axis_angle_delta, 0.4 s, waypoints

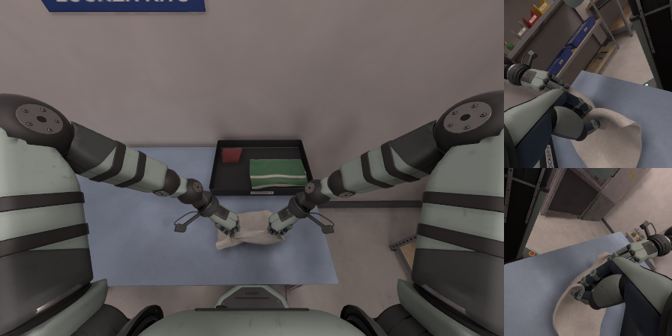R 319 -88 904, -10 0 -99, -26 97 3, 2, tips 12 29 105, 19 40 105, 3 46 105, -11 38 102. L 325 78 903, -9 -1 -100, 25 97 -3, 3, tips 14 -33 103, 18 -50 106, 3 -47 105, -11 -43 102. Base. Head 0 50. Camera 132 0 1468, 64 0 -77, 0 -100 0

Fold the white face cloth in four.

right position: -2.3 -0.1 -2.2; rotation: 0.07 0.99 0.08 2.6; gripper: 0.0; thumb: 0.2 1.6 -0.6; index: -0.3 -1.0 -0.5; middle: 0.1 -0.5 -0.2; ring: 0.0 0.0 0.0
left position: -2.3 0.1 -2.2; rotation: 0.14 0.99 0.02 2.5; gripper: 0.0; thumb: 0.0 -0.9 -0.3; index: -0.1 1.0 -0.3; middle: 0.0 0.4 -0.1; ring: 0.0 0.0 0.0
base: 0.0 0.0 0.0
